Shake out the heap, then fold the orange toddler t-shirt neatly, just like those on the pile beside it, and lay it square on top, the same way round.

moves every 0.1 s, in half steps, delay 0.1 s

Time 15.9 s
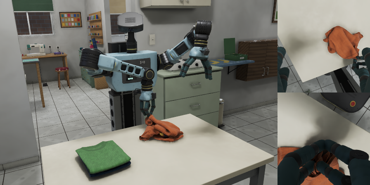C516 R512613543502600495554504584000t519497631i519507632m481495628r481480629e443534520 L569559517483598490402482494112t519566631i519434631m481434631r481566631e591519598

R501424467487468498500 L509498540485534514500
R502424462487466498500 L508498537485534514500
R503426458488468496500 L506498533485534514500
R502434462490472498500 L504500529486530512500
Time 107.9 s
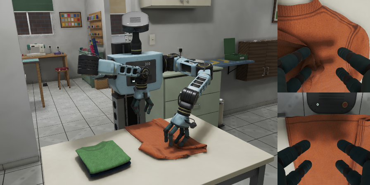C516 R504614546500600500590500544040t519472631i519528631m481527631r481472631e445540502 L537629483468594485416465458040t519528631i519472631m481472631r481528631e589564558

L466506479505500486500
L468504480505500486500
L470500484505500486500
L470492487505500486500
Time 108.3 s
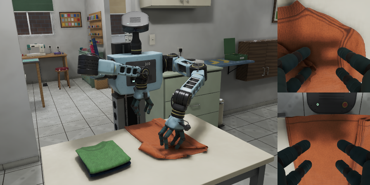C516 R504614545500600500590500544040t519472631i519528631m481527631r481472631e445540502 L532630479475596488414473457040t519528631i519472631m481472631r481528631e579564553

L474484489505498489500
L475474490504498491500
L479466492504500491500
L482464495504500491500
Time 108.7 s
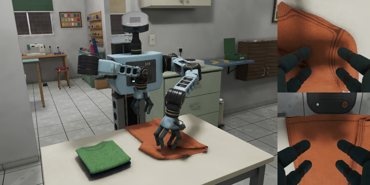C516 R504614545500600500590500544040t519472631i519528631m481527631r481472631e445540502 L528627477481598491413479456040t519528631i519472631m481472631r481528631e571562551

L487468498
L492480501501500496500
hold
hold
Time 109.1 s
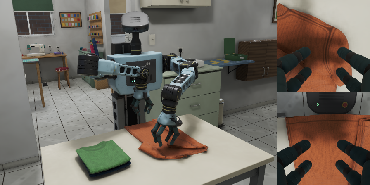C516 R504614545500600500590500544040t519472631i519528631m481527631r481472631e445540502 L526623477484598492412482456040t519528631i519472631m481472631r481528631e568560550

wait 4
L502498504
hold
hold
hold
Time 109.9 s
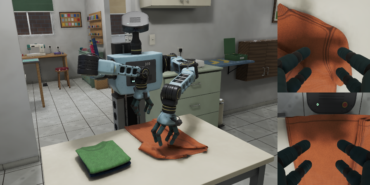C516 R504614545500600500590500544040t519472631i519528631m481527631r481472631e445540502 L527623477484598492412482456040t519528631i519472631m481472631r481528631e568560550

L509498508501500498500
L519498515502500497500
L533500526503500492500
L542500534505500489500
L547502538505500489500e540480513
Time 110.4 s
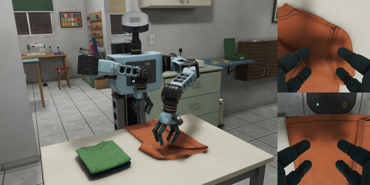C516 R504614545500600500590500544040t519472631i519528631m481527631r481472631e445540502 L530623479487599493412485456040t519528631i519472631m481472631r481528631e572558551

L547502538506500487500e537484514
L545504536506500487500e532484513
L544506535506500487500
L541506536506500487500
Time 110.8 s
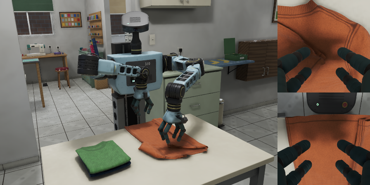C516 R504614546500600500590500544040t519472631i519528631m481527631r481472631e445540502 L537624484493600496411492456040t519528631i519472631m481472631r481528631e578556553

L539508535506500487500
L539514535
L536522532
L531532529502500497500
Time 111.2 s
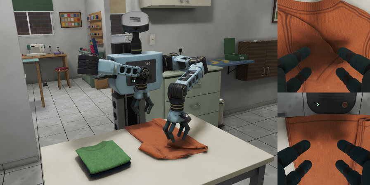C516 R504614546500600500590500544040t519472631i519528631m481527631r481472631e445540502 L543626490499600499411499455040t519528631i519472631m481472631r481528631e583555555

L523540523
L513542516
L506536509
L502522504
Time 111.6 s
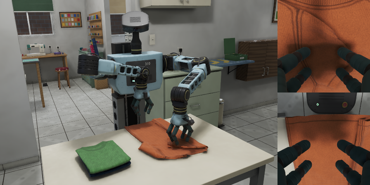C516 R504614546500600500590500544040t519472631i519528631m481527631r481472631e445540502 L547632493500600500411500455040t519528631i519472631m481472631r481528631e586557556

hold
hold
hold
L503502502
L507500505
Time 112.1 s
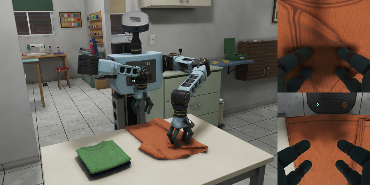C516 R504614546500600500590500544040t519472631i519528631m481527631r481472631e445540502 L547634493500600500411500455040t519528631i519472631m481472631r481528631e586558556

L513500509r500499500
L519500511t500499500
L521500512
L521500512
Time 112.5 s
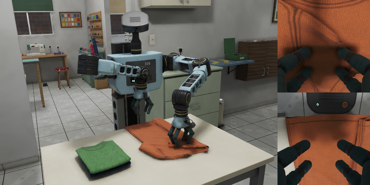C516 R504614546500600500590500544040t519472631i519528631m481527631r481472631e445540502 L549634494500600500411500455040t519528631i519472631m481472631r481528631e588557557

L519500511
L516500509
hold
hold
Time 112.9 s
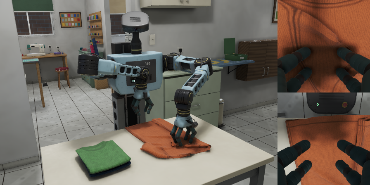C516 R504614546500600500590500544040t519472631i519528631m481527631r481472631e445540502 L552634495500600500411500455040t519528631i519472631m481472631r481528631e590557559

hold
hold
Lt499500500m500499500
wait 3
R494498484t500497500i500503500m500504500r500497500 Lr500499500
R487498462 Lt501500500
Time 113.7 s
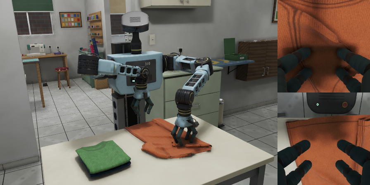C516 R504614545500600500590500544041t519472631i519529631m481528631r481472631e445540501 L552634495500600500411500455040t518528631i519472631m481472631r481528631e590557559

R478500431498498499500
R471502409498496499500
R471502395500494500500
R474502390499494502500
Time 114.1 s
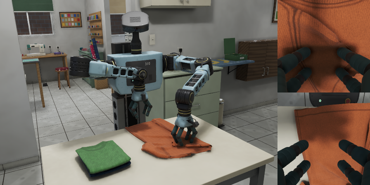C516 R500614533501600500589499545045t519469631i519531631m481531631r481469631e432542502 L552634495500600500411500455040t519528631i519472631m481472631r481528631e590557559

R483502388499494502500e442512513
R492504389499494502500e462508510
R503504395497494500500e485508504
R513506397497494500500e504506498
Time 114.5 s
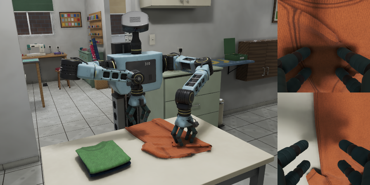C516 R498615515500600500588500548045t519469631i519531631m481531631r481469631e424545504 L552634495500600500411500455040t519528631i519472631m481472631r481528631e590557559

R526506399497494500500 L500500503t500501500i500499500
R535510398
R543512396498494499500
R546516396
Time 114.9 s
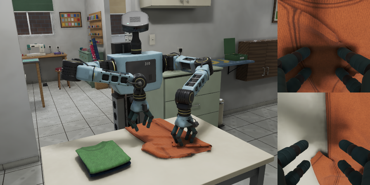C516 R503616498500600500586500551045t519469631i519531631m481531631r481469631e428546503 L552634495500600500411500455040t519528631i519472631m481472631r481528631e590557559

R549522395498494499500
R549526398e569516485 Lr500501500
R548534407497496500500
R545538417497496500500
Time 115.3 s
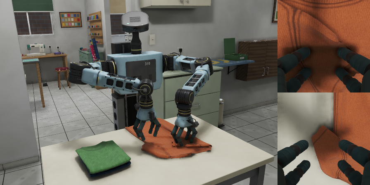C516 R510621482500600501585500553045t519469631i519531631m481531631r481469631e438549500 L552634495500600500411500455041t519528631i519472631m481472631r481528631e590557559

R539544437
R531544456 Lm500501500
R519532477 Lt499500500i500500501
R510518490
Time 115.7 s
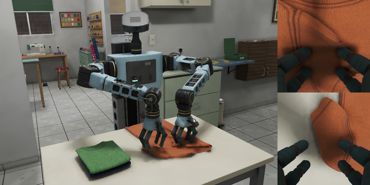C516 R515627473499600500584501554045t519469631i519531631m481531631r481469631e446553499 L552634495500600500411500455041t519528631i519472631m481472631r481528631e590557559

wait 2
Lm500499500r500499500
Lt501500500i500500499
R500500503
R502504501
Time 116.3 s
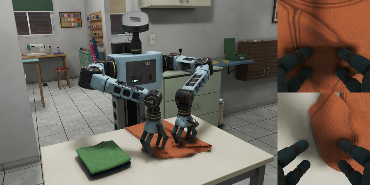C516 R515628472499600500584501554045t519469631i519531631m481531631r481469631e446554499 L552634495500600500411500455040t519528631i519472631m481472631r481528631e590557559

R502510501 Lt500499500
R503518502
R503522502
R500524503
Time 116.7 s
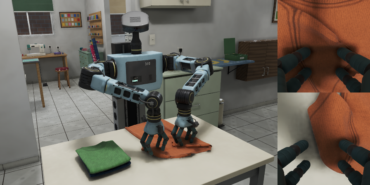C516 R515631472499600500584501554045t519469631i519531631m481531631r481469631e447555499 L552634495500600500411500455039t519528631i519472631m481472631r481528631e590557559

R500522503
R499520502
hold
R499508502
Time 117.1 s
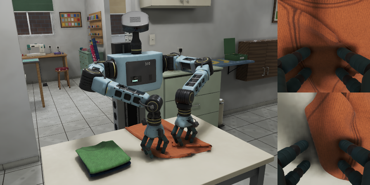C516 R515634472499600500584501554045t519469631i519531631m481531631r481469631e447557499 L552634495500600500411500455039t519528631i519472631m481472631r481528631e590557559

hold
Lt500501500r500501500
Ri500501501m500500501
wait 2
L502500504
L507500505r500499500
L510500507
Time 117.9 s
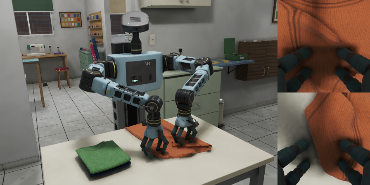C516 R515634472500600500584500554045t519469631i519531631m481531631r481469631e447557499 L553634495500600500411500455040t519528631i519472631m481472631r481529631e590557559

L513500509t500499500m500501500
L516500511m500501500
L518500510m500500501
L518500510m500499500
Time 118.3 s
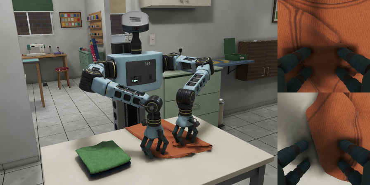C516 R515634472500600500584500554045t519469631i519531631m481531631r481469631e447557499 L554634496500600500411500455040t519528631i519472631m481473631r481528631e592557560

L516500511
L515500510
L513500509
hold
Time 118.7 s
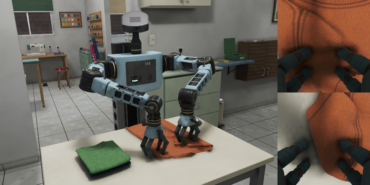C516 R515634472500600500584500554045t519469631i519531631m481531631r481469631e447557499 L557634498500600500411500455040t519528631i519472631m481473631r481528631e594556561

Ri500502500 Lm500499500
hold
Rm500501499
Li500499501
hold
Ri500501501 Lm500499501
L502498501
Rm500499501 L500484503
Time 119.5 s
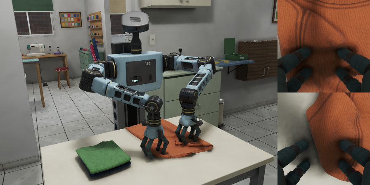C516 R515634472500600500584500554046t519469631i519531631m481532630r481469631e447557499 L558634498500600500411500455040t519528631i519472631m481472631r481528631e595556562

L499466502m500499500
L494450505
L486442510m500500499
L470446518500498500500i500500499
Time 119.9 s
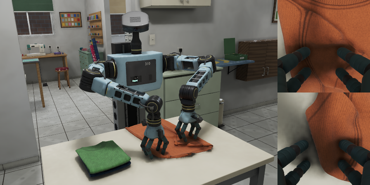C516 R515634472500600500584500554045t519469631i519531631m481531631r481469631e447557499 L557627499500600499411500455040t519528631i519472632m481471631r481528631e595553562

L455456527m500501500
L435464538
Ri500502500 L418472545500498500500
L402476554
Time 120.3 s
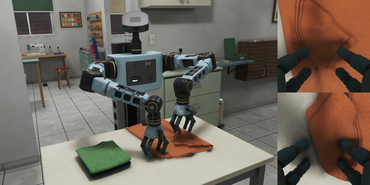C516 R515634472500600500584500554045t519469631i519531631m481531631r481469631e447557499 L548621503501600499411500454040t519528631i519472631m481472631r481528631e595550562

L394482558502496501500e470476484
Rm500499499 L389486562e462480478
L389490562502496501500
L393494559
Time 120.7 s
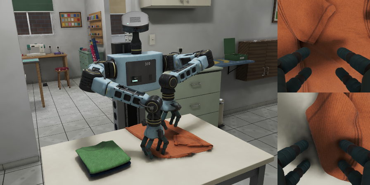C516 R515634472500600500584500554046t519469631i519531631m481531631r481469631e447557499 L531619512501600499412500453040t519528631i519472631m481472631r481528631e589546559

L398496556
L400500552500498500500
L400504552
L400508550
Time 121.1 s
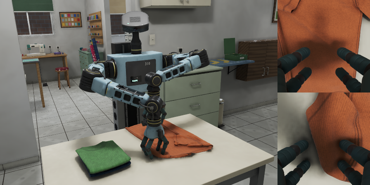C516 R515634472500600500584500554046t519469631i519531631m481531630r481469631e447557499 L515618521501600499412501452040t519528631i519472631m481472631r481528631e580545555

Rm500500501 L400512550500498503500
L401516548
L406520547500496503500
L416526544
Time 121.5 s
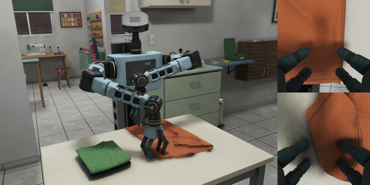C516 R515634472500600500584500554046t519469631i519531631m481531631r481469631e447557499 L499621528500600500413500451040t519528631i519472631m481472631r481528631e569546551

L427532542
L444538534
Rm500501500 L462542527
L477534518
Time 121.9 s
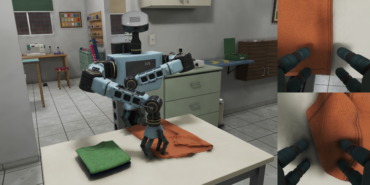C516 R515634472500600500584500554046t519469631i519531631m481531631r481469631e447557499 L489626534500600500413500450040t519528631i519472631m481472631r481528631e560549549

hold
L497508505
Ri500501501
hold
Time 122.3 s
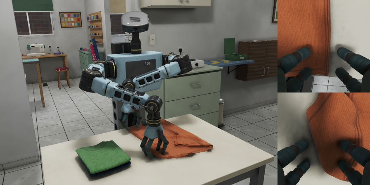C516 R515634472500600500584500554046t519469631i519531631m481531631r481469631e447557499 L487629535500600500413500450040t519528631i519472631m481472631r481528631e559551549

hold
L502502501
Ri500501500 L502508501
L502514501
Rm500500499 L500520503
L500522503
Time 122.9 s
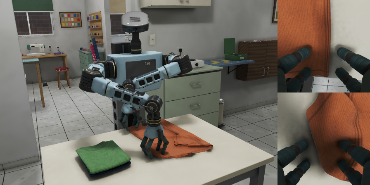C516 R515634472500600500584500554046t519469631i519531631m481531631r481469631e447557499 L487631535500600500413500450040t519528631i519472631m481472631r481528631e559552549

L500522503
Rm500500501 L502520501
L502516501
hold
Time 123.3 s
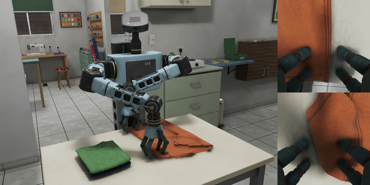C516 R515634472500600500584500554046t519469631i519531631m481531631r481469631e447557499 L487634535500600500413500450040t519528631i519472631m481472631r481528631e558553549

Ri500500501
Li500500501
hold
Lm500499500
Ri500501500
R503502502t500504500i500494499m500495499r500504500 L502504504t500495500i500505500m500505500r500495500
R505502503 L504504505
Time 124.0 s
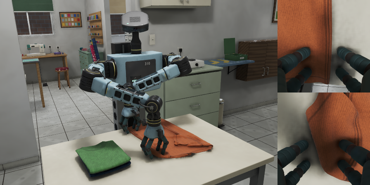C516 R515634472500600500584500554045t519469631i519531631m481531631r481469631e447557499 L487634535500600500413500450039t519528631i519472631m481472631r481528631e558553549

R507502505t500505501i500495500m500495500r500504501 L507504505t500495500r500495500
R505500506t500504500i500495500m500495500r500504500 L507504505t500495500i500505500m500505500r500495500
R505500506t500505500i500496500m500496500r500505500 L507504505t500495500r500495500
R505500506t500505500i500495500m500495500r500505500 L507504505t500495500i500504500m500504500r500495500
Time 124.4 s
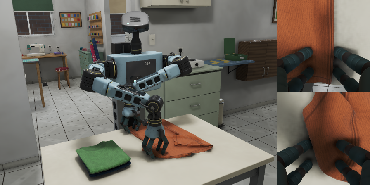C516 R516634473500600500584500554034t519475631i519526631m481526631r481474631e448557499 L488634535500600500413500450028t519521631i519476631m481477631r481522631e559553549

R508500506t500505500m500495500r500505500 L507504505t500495500i500504500m500504500r500495500
R508500506t500505500i500496500m500495500r500505500 L507504505t500495500i500504500m500504500r500495500
R508500506t500505500i500496500m500495500r500505500 L507504505t500495500i500504500m500504500r500495500
R507500507t500505500i500496500m500495500r500505500 L507504505t500495500i500499500m500499500r500495500
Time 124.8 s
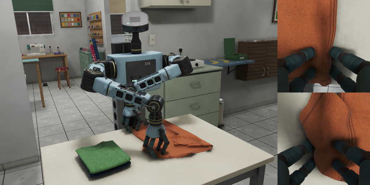C516 R517634473500600500584500554024t519481631i519521631m481521631r481480631e449557499 L489635536500600500413500450018t519515631i519480631m481481631r481516631e560553549

R507500507t500505500i500496500m500495500r500505500 L507504505t500495500r500495500
R507500507t500505500i500496500m500495500r500505500e506494502 L507504505t500495500i500497501m500497501r500495500
R508500506t500505500i500496501m500495500r500505500 L508502506t500495500r500495500
R508500506t500505500i500496501m500495500r500505500 L508502506t500495500r500495500
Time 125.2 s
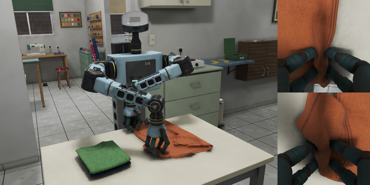C516 R518634474500600500584500554013t519487631i519517631m481516631r481485631e450556499 L490635536500600500413500450011t519509631i519482630m481482630r481511631e561553549

Rt500505500i500502500m500495500r500505500 L508502506t500495500r500495500
R504502505t500505500m500495500r500505500 Lt500495500r500495500
Rt500505500i500504500m500495500r500505500 Lt500495500r500495500
Rt500505500m500495500r500505500 Lr500495500
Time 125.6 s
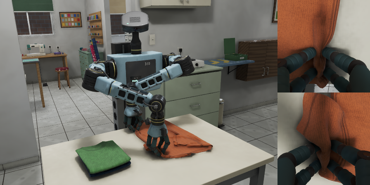C516 R519634475500600500584501554007t519493631i519516630m481511631r481490631e451556499 L491635537500600500413500450006t519503631i519481630m481482630r481505631e561552549

Rt500506500m500494500r500506500 Lt500495497i500507498m500507498r500492496
R502502501500500500500r500507499 Lt500485491i500523491m500523491r500478486
Rm500499499r500508498 Lt500477484i500536480m500536480r500467474
Rt500510494i500484494m500482491r500519490 Lt500475482i500538476m500537476r500466471
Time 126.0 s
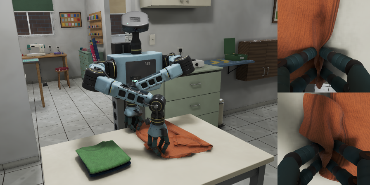C516 R520634475500600499584500554004t519498632i519518631m481510632r481491633e451556499 L491635537500600500413500450001t519500630i519483630m481484630r481501630e561553549

R499502502t500520488i500469485m500468480r500533479
R500498503t500526481i500460474m500458468r500541466 L500498503i500538477
R504490505499500502500i500461475r500541467 L502494504
R508480506498500503500 L504486505498500503500
